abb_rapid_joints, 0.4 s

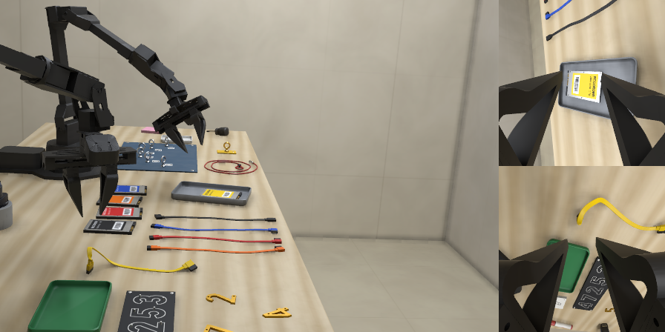R joints 51 -6 117 -3 69 118, 263 -235 121, 4 -3 -100, 91 41 2, 30. L joints 16 -8 128 47 33 54, 409 287 133, 41 -53 -74, -83 12 -55, 42. Camera 478 -1294 468, 5 97 -23, 100 -3 6
T_ROB_R: MoveAbsJ [51.0,-5.6,116.6,-2.9,68.9,117.8], vmax, fine, tool0;
T_ROB_R: g_MoveTo 30.0;
T_ROB_L: MoveAbsJ [15.7,-8.2,128.2,47.3,33.3,54.3], vmax, fine, tool0;
T_ROB_L: g_MoveTo 41.6;

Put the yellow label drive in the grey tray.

Stop;
